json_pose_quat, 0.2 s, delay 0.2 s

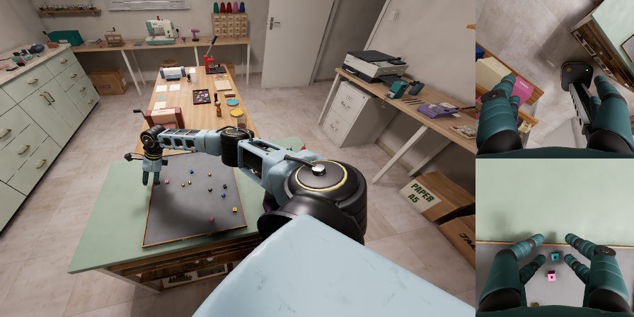R 647 -208 50, 24 29 -93, 76 -65 0, 30, tips 19 -23 131, 19 23 131, -19 23 131, -19 -23 131. L 403 319 359, 0 0 -100, 0 -100 0, 112, tips 19 66 131, 19 -66 131, -19 -66 131, -19 66 131. Base. Head -54 46. Camera 101 -65 621, 40 -57 -72, -81 -58 0
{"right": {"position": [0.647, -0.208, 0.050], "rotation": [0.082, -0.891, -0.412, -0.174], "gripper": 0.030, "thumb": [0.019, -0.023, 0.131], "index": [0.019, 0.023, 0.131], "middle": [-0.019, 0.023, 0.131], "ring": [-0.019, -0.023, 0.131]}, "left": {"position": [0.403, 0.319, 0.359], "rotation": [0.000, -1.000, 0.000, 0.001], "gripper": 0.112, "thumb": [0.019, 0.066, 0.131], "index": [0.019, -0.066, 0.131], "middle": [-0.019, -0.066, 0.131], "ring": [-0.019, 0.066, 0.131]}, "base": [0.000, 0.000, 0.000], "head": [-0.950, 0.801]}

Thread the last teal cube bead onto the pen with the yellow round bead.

{"right": {"position": [0.647, -0.209, 0.033], "rotation": [0.088, -0.876, -0.443, -0.170], "gripper": 0.013, "thumb": [0.019, -0.014, 0.131], "index": [0.019, 0.014, 0.131], "middle": [-0.019, 0.014, 0.131], "ring": [-0.019, -0.015, 0.131]}, "left": {"position": [0.402, 0.319, 0.359]}}
